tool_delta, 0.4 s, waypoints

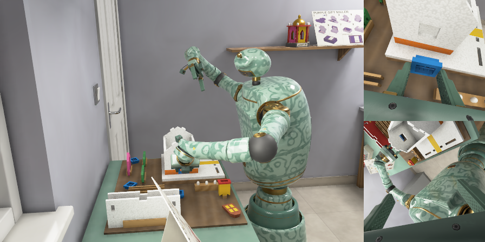R 81 289 1730, 13 66 -74, 37 65 66, 110. L -9 575 1273, -5 68 73, 100 0 7, 46. Base. Camera 1479, -1 28 96, 100 3 0

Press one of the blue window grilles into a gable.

R500501500 L538500538499517498495 B500500500
